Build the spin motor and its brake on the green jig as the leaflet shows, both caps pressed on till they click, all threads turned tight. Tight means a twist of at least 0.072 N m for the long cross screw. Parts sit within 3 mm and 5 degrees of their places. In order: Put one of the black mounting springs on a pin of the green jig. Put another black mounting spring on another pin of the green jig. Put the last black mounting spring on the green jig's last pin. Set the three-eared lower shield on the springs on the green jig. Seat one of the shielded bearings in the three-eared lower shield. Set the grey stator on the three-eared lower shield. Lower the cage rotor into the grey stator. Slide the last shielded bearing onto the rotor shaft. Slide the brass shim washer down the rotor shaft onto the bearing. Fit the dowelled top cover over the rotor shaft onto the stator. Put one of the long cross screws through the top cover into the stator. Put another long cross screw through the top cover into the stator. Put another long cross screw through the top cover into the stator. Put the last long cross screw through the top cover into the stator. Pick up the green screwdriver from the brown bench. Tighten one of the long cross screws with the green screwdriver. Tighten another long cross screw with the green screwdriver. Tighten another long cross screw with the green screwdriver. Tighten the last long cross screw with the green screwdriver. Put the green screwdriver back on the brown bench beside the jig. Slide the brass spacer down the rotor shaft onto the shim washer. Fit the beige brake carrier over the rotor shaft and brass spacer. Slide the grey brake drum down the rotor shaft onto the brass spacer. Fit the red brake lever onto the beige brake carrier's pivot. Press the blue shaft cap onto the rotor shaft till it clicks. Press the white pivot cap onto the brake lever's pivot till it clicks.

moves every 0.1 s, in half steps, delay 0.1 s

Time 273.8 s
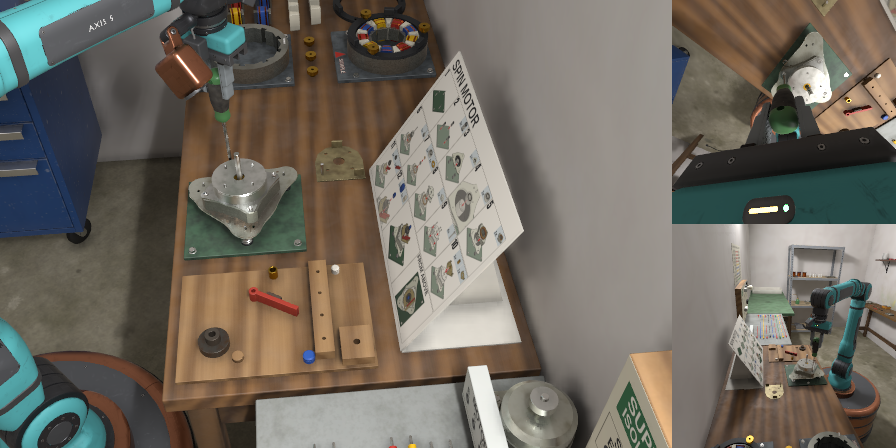C546 R448691512500600500585500447031

hold
R499490498500484500500
R499482498500464500500
R498482496500428500500
R498488496500398500500
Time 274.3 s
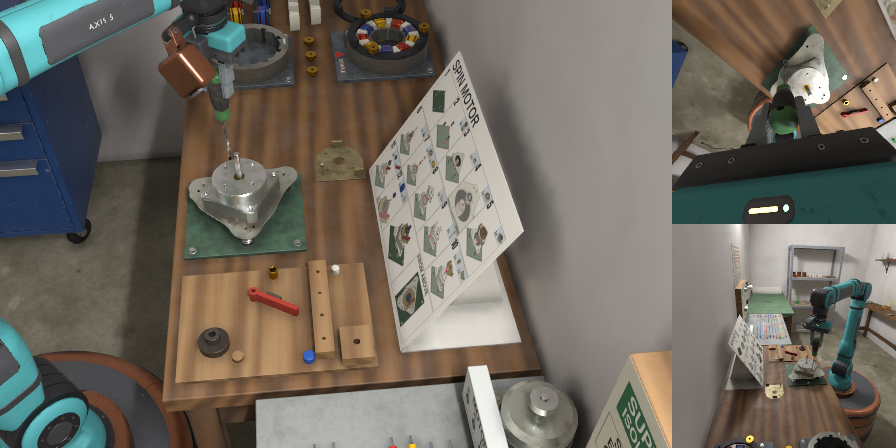C546 R448690512500600500589500454031

R501494497499376498500
R501496497499368498500
R501498497499364498500
R501498497499364498500
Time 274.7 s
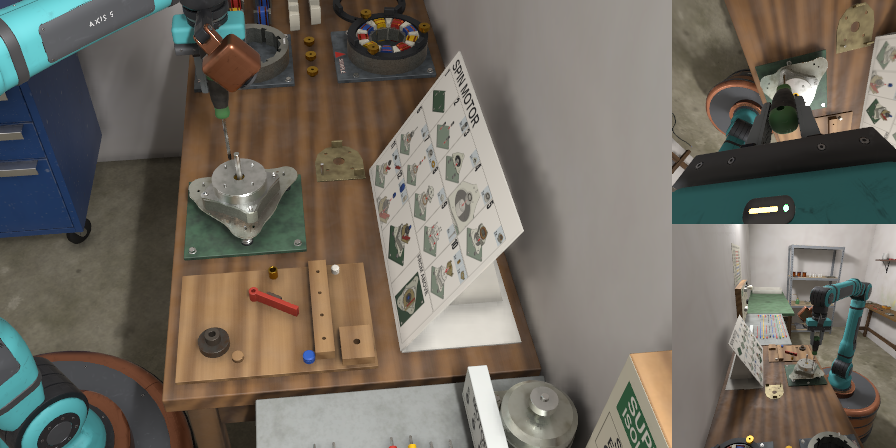C546 R449689511500600500598500519031

R502498499502364499500
R502498499502364499500
R502498499500364500500
R500498500499364498500
